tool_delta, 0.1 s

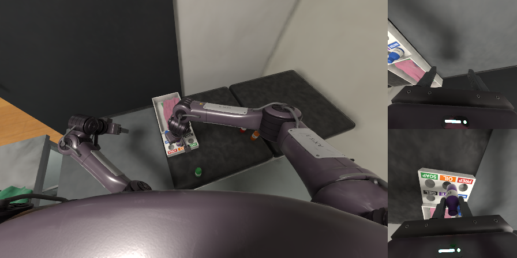R -84 646 334, -14 97 22, -84 0 -54, 31. L -383 606 362, 4 91 42, -100 0 10, 78. Base. Camera 779, 0 85 52, 100 0 0

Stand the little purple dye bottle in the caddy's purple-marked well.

R467484512501500502498 L500500500500500500500 B500500500
